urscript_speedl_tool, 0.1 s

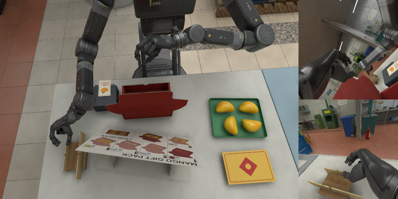R -404 803 152, -8 70 -71, -100 -8 3, 26, tips 15 26 124, 24 67 126, 6 67 125, -10 40 66, -22 39 60. L -49 598 437, -65 53 -54, 67 74 -9, 23, tips 15 -28 124, 23 -66 125, 6 -66 125, -10 -40 66, -22 -39 60. Base. Camera 894, -3 92 40, 100 3 0

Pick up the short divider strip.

speedl(in_tool([0.000, 0.000, 0.000, 0.00, 0.00, 0.00]), a=5) # right
rq_move(186) # right
set_thumb([0.000, 0.000, 0.000]) # right
set_index([0.000, 0.000, 0.000]) # right
set_middle([0.000, 0.000, 0.000]) # right
set_ring([0.000, 0.000, 0.000]) # right
set_little([0.000, 0.000, 0.000]) # right
speedl(in_tool([0.000, 0.000, 0.000, 0.00, 0.00, 0.00]), a=5) # left
rq_move(193) # left
set_thumb([0.000, 0.000, 0.000]) # left
set_index([0.000, 0.000, 0.000]) # left
set_middle([0.000, 0.000, 0.000]) # left
set_ring([0.000, 0.000, 0.000]) # left
set_little([0.000, 0.000, 0.000]) # left
set_base([0.000, 0.000, 0.00])
